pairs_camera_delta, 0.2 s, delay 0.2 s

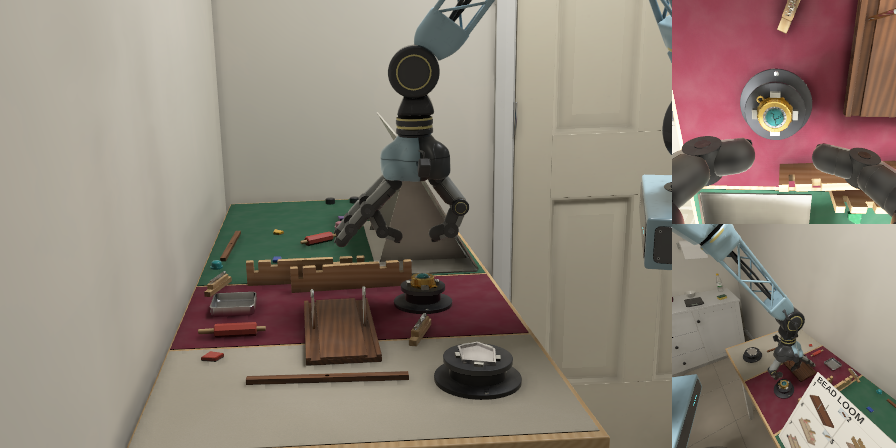R 134 25 1313, 4 97 24, -100 4 0, 43, tips 0 -35 158, 30 124 157, 0 32 160, -30 124 157. Base. Camera 468, -4 -97 -25

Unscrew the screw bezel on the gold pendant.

position x=+11 y=+49 z=+11 rotation rx=+0.0 ry=-0.1 rz=+0.0 grip=-6 thumb thumb_x=+0 thumb_y=+2 thumb_z=+0 index index_x=+0 index_y=+1 index_z=+0 middle middle_x=+0 middle_y=-2 middle_z=+0 ring ring_x=+0 ring_y=+1 ring_z=+0 | base forward=+0 left=+0 turn_left=+0.0
